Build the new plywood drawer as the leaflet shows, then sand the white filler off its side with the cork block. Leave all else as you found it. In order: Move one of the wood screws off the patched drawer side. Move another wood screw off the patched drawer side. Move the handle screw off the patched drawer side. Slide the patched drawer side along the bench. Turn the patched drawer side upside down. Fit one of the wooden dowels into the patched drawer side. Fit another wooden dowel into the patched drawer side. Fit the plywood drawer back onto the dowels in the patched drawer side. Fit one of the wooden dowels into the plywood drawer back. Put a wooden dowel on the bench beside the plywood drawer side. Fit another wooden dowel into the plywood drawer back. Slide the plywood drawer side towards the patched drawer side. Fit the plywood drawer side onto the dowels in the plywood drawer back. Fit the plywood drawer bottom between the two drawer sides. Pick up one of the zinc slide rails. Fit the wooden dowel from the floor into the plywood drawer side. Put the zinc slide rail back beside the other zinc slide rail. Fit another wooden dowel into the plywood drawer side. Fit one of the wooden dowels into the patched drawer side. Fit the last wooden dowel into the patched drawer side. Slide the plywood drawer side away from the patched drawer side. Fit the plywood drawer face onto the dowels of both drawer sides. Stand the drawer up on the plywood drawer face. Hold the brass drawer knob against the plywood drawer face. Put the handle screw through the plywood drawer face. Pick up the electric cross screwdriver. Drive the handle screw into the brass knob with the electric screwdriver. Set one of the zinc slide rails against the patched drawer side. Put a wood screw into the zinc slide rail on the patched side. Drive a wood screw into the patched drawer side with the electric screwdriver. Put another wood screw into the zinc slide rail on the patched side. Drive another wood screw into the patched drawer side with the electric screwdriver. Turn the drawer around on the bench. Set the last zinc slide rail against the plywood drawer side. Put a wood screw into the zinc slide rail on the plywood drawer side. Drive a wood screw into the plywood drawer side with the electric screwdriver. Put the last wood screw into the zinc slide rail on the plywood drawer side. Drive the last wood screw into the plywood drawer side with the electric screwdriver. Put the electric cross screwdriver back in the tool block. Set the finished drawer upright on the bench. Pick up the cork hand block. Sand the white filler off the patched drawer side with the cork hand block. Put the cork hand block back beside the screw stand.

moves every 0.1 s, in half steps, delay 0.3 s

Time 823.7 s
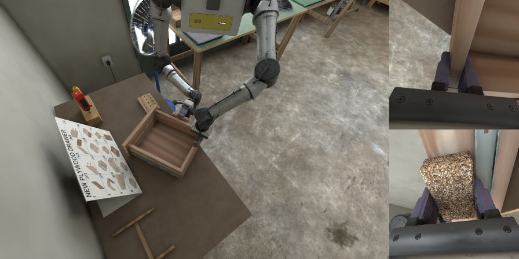C558 R493706395455500411498600501054e457686491 L517708369498600500412498547016e583626404

R415494523500498500500
R363496551500498500500
R357498555500500500500e373494564
R363496553500498500500
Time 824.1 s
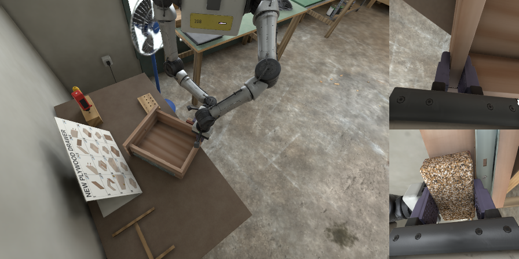C558 R509706387453500412498600501054e473685483 L518708368498600500412498547016e582626404

R383494544500496500500
R464496504499498498500
R553500461499504498500
R612500433499508498500
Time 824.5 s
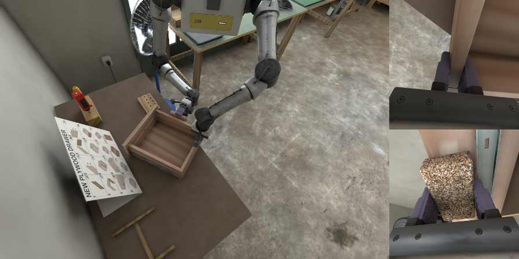C558 R483706400456500410498600501054e447685497 L517708369498600500411498546016e583626404

R620498427500510500500
R619498425500512500500
R606498432500512500500
R542494462
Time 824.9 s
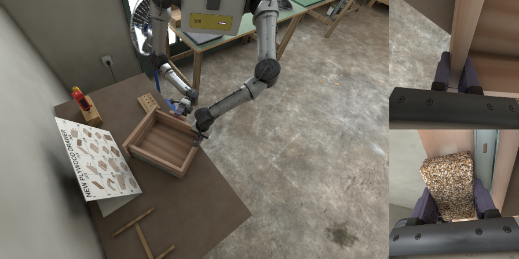C558 R488706397455500410498600501054e453686494 L518708369498600501411498546016e583626404

R463494500500502500500
R398496533500498500500e408506540
R368498550500498500500
R362496552500500500500
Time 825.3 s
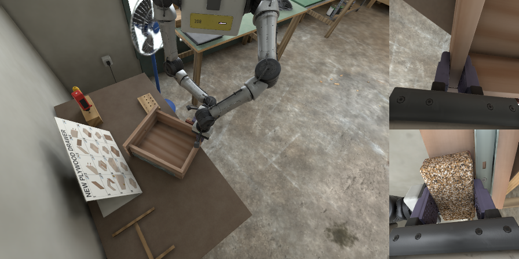C558 R510706387452500412498600501054e474685483 L518708368498600500412498547016e582626404

R374496548500498500500
R425496523
R488496494
R556498461499506498500
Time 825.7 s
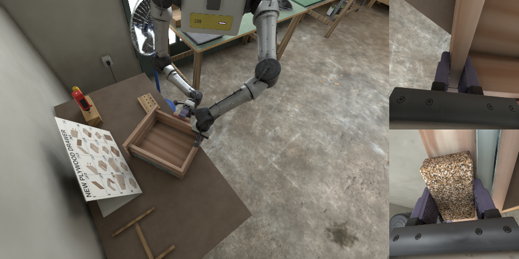C558 R488706397456500410498600501054e452685495 L518708369498600500411498546016e583626404

R599500439499508498500
R620500427500512500500
R616498428500512500500
R579494445
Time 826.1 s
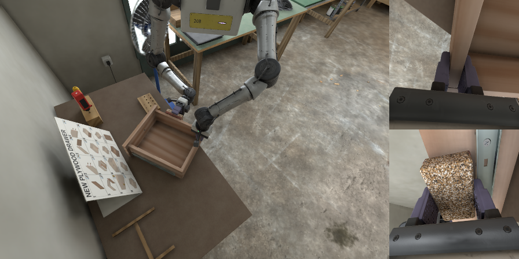C558 R483706399456500410498600501054e449685497 L517708370498600500411498546017e583625403

R529494469
R456496505500502500500e463502507
R400496533500498500500
R362496552500498500500
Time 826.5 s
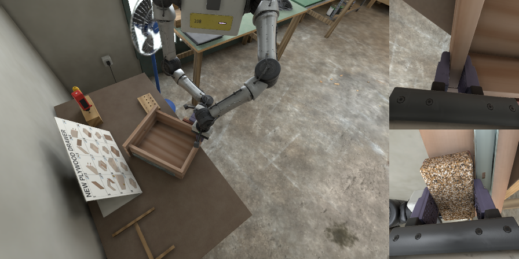C558 R507706388452500412498600501054e472686484 L518708368498600500412498547016e583626404

R363496553500498500500
R388496543500498500500
R425496526
R501498487500502500500
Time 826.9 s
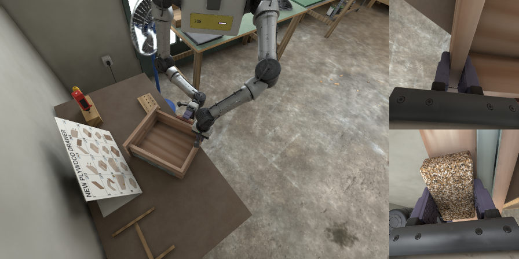C558 R493706395456500410498600501054e456686492 L518708369498600501411498546016e583626404

R575500450500506500500
R618500428499508498500
R622498426499512498500
R613498427500512500500e624494412
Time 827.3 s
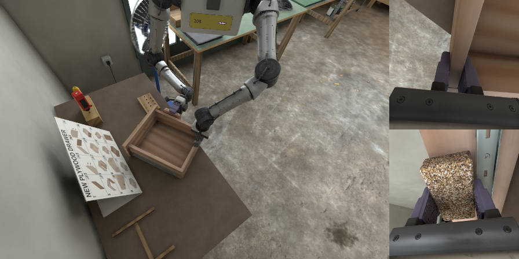C558 R479706402457500410498600501054e445684499 L517708370498600501411498546016e583625403

R500500500500500500500 L500500500500500500500
hold
hold
hold
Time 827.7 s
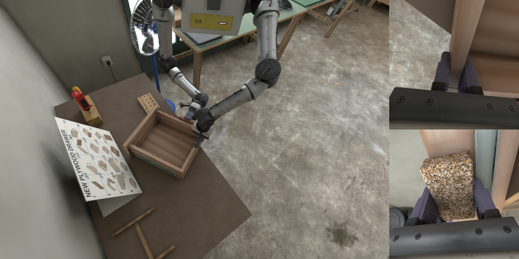C558 R499706392454500411499600501054e463686489 L518708369498600501412498547016e583626404

hold
R498498501
R501498514
R502496530500502500500
R499490550499504496500
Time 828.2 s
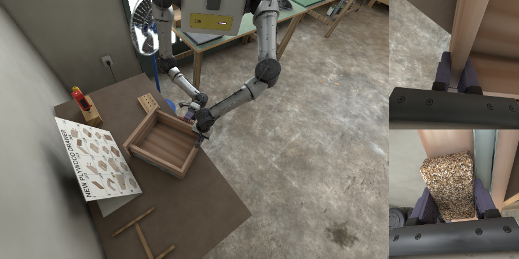C558 R498707393454500411498600501054e463686489 L518708368498600501410498544015e583626404

R493480565496510488500
R474464576494520475500
R459448580490530463500
R450440581487536455500
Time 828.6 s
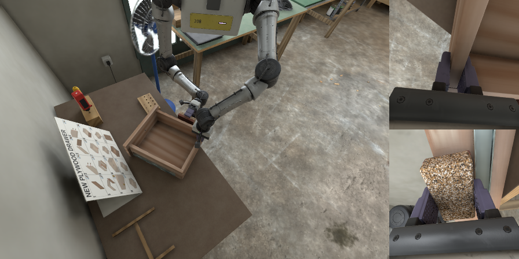C558 R498705398452501412500600501054e463686494 L518708368498600501410498544015e583626404

R450440581487538452500
R450442581488536454500e509488570
R454444579490534455500e510486565
R461454566490530463500
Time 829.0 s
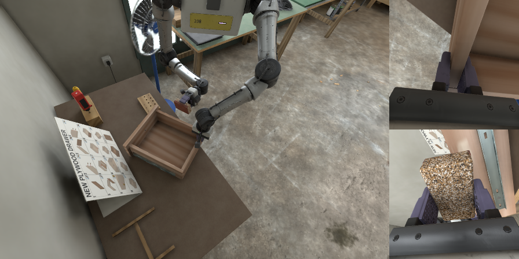C558 R491695415438510422525597493054e463686509 L518708368498600501410498544015e583626404

R473466547493522473500
R486482525495512486500
hold
hold
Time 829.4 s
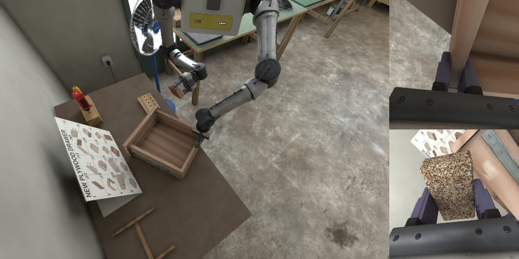C558 R481684431427527438551583477054e465683524 L518708368498600501410498544015e583626404

R499498498
R500500497
R509510486503494508500 L500500503500510500500
R522522469505486516500 L499500506500516500500
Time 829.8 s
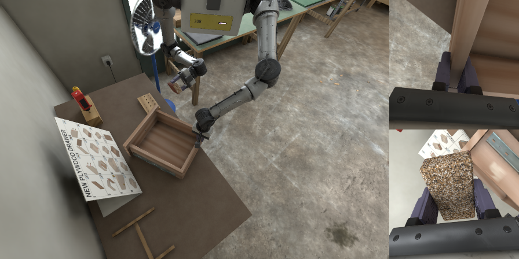C558 R480682435425530441554579472054e466682526 L518708368498600501410498544015e583626404

R537534448506478528500 L500500507500518500500
R547544436509474536500 L501500512500520500500
R551548431510470540500 L502500513500520500500
R552550429510468540500 L501500512500520500500
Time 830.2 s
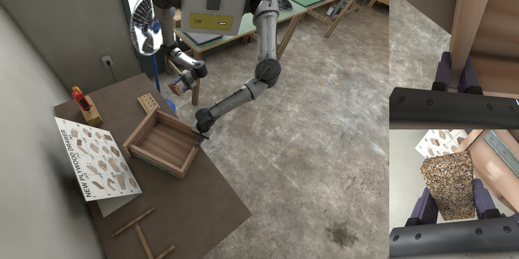C558 R482684431426527438551583476054e466683524 L518708368498600501411498546016e583626404

R552550429510468537500
R554550428510470537500e498506427 L499500506500512500500
R551548431510472537500
R541544435509474533500
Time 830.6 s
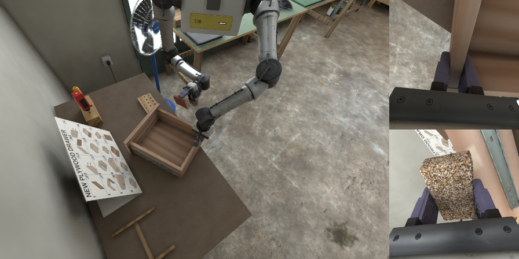C558 R492694417435511425528595490054e466686510 L518708370498600501415498552017e584626404

R521530447507480522500
R499514461504486509500
R484504472501490502500
R481498477500494500500
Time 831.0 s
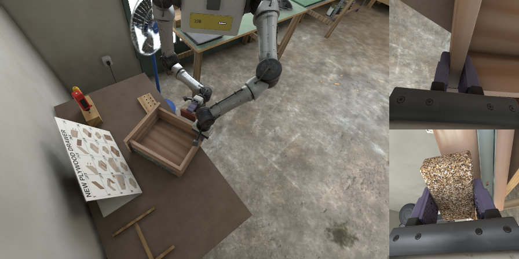C558 R503704402450501414503600499054e467687495 L518708370498600501415498553017e584626404

R480498480500494500500
R474498482
R438498496500496500500
R401496518
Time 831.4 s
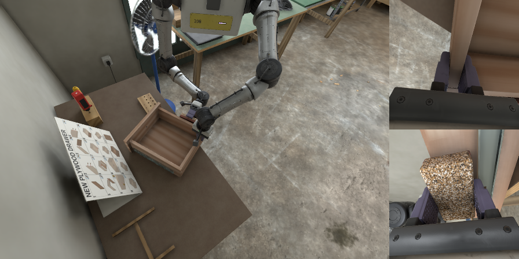C558 R501706395457500410498600501054e463686491 L518708370498600501415498553017e584626404

R386496534
R404496531
R476498498
R550500463
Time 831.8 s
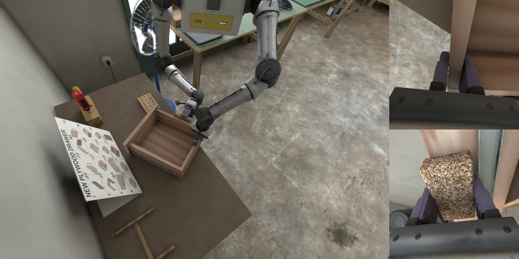C558 R491705397458500409498600501054e454686495 L517708370498600500415498552019e583626404

R596498442e575512440
R590498444
R519496479 L504500505502510499500
R440496517500496500500
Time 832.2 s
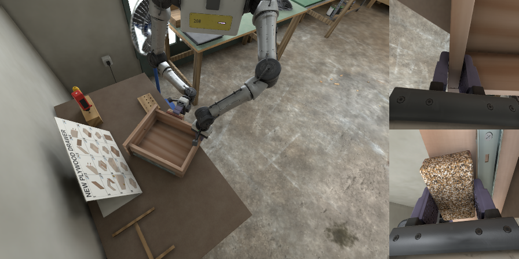C558 R485706400458500409498600501054e450685498 L517708370498600500415498553019e584625403

R391498538
R399498535
R474498499
R553498464
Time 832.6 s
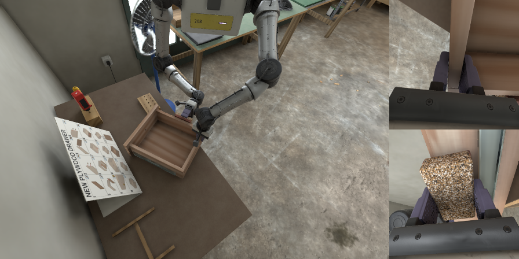C558 R492705397458500409498600501054e454686494 L518708370498600500415498553019e583626404

R597498443
R590498447
R519498481
R449496512
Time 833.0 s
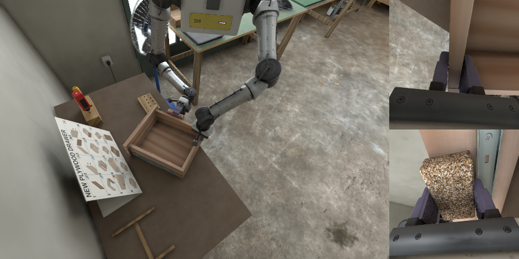C558 R485706399459500409498600501054e449685497 L518708370498600501415498552020e584625403

R437498519
hold
R492498493
hold
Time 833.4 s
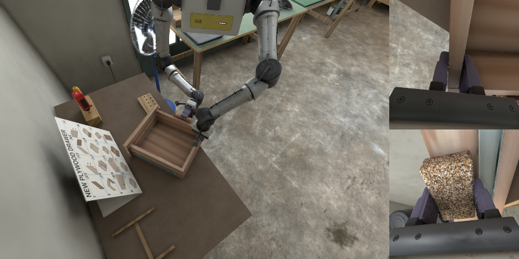C558 R492705396458500409498600501054e455686495 L518708370498600501415498553020e583626404

R488498494e485498493
R453496510500498500500
R425496523500496500500
R468498504
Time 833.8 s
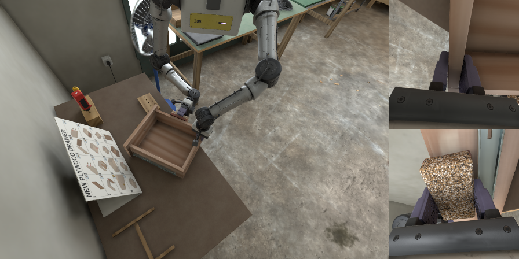C558 R489705398459500409498600501054e452685496 L518708370498600501415498553020e583626404

R542500469
R590500447
R581498451
R513496483
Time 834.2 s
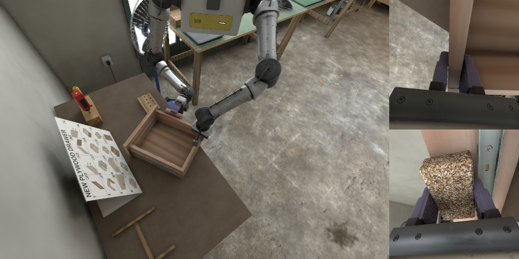C558 R480705402460500408497600501054e444684499 L518708370498600501415498552020e584625403

R443496517 L500500507
R400498536
R405496533e413480534
R476496501
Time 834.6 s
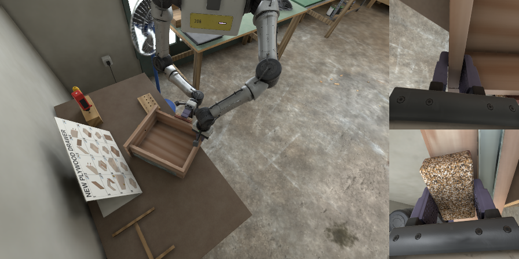C558 R494705395459500409498600501054e455686493 L518708370498600501415498553020e583626404

R550500466
R594500446
R585498450
R517496483
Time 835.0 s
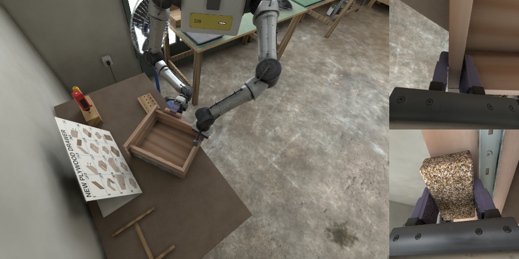C558 R479705402460500408497600501054e443683500 L518708370498600501415498552020e584625403

R445496516
R400498536
R405498533
R476498501
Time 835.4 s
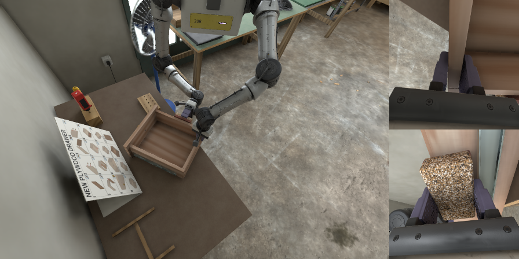C558 R494705395459500409498600501054e455686493 L518708370498600501415498553020e583626404

R550500466e538510464
R594500449
R585498450
R517496483
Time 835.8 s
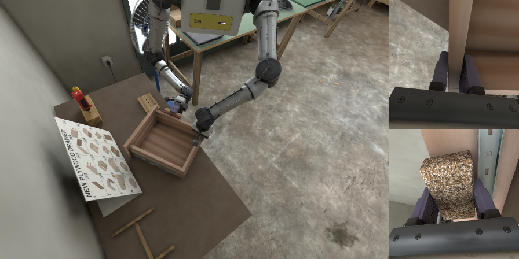C558 R479705402460500408497600501054e443684500 L518708370498600501415498552020e584625403

R445496516
R400498536
R408496533
R476496501
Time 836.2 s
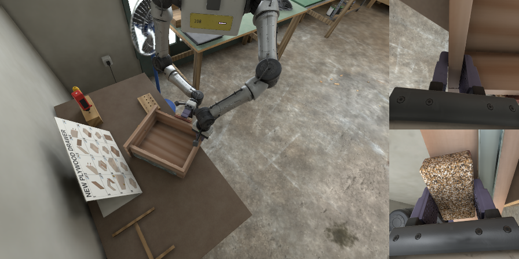C558 R494705395460500409498600501054e455686493 L518708370498600501415498553020e583626404

R548500467
R594500449
R586498452
R517498483e509500481
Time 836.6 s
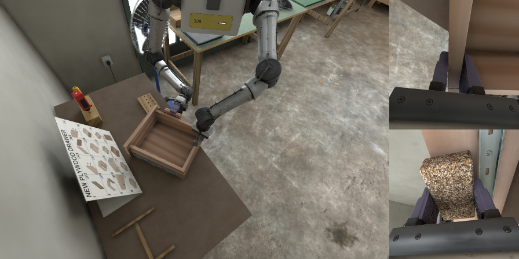C558 R479705402460500408497600501054e443684500 L518708370498600501415498552020e584625403

R445496516
R400498536
R408496533
R476498501
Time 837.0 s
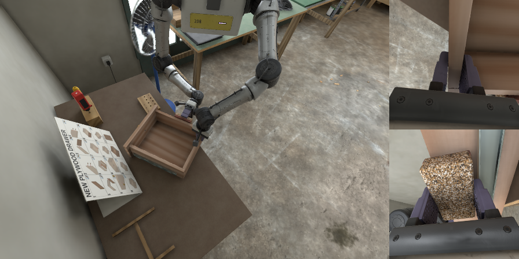C558 R494705395460500408498600501054e455686493 L518708370498600501415498553020e583626404

R548500467
R594500449
R586498452
R517496483
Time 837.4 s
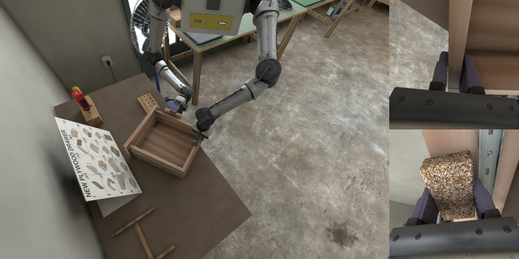C558 R479705402460500408497600501054e443684500 L518708370498600501415498552020e584625403

R445496516
R400498536e408484537
R406498534
R476498501
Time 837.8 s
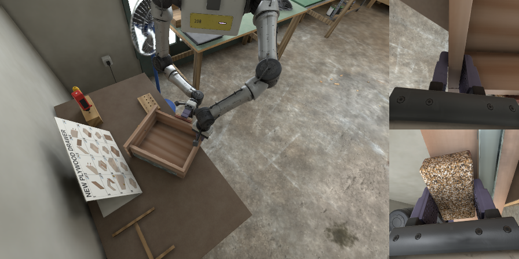C558 R494705395460500408498600501054e455686494 L518708370498600501415498553020e583626404

R549500469
R594500449
R584498453
R517496483
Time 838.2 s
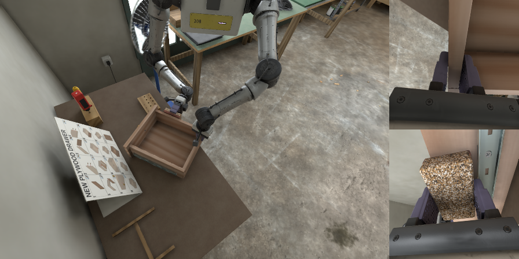C558 R479705402460500408497600501054e443684500 L518708370498600501415498553020e584625403

R445496516
R400498536
R400496536
R437496519
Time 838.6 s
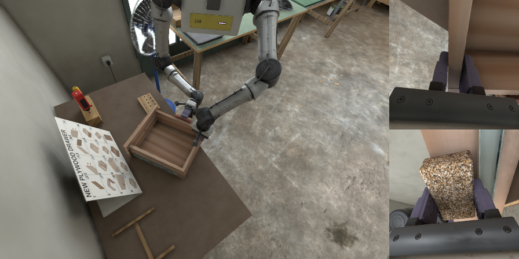C558 R494705395460500408498600501054e455686493 L518708370498600501415498553020e583626404

R474498502
hold
hold
R500500507
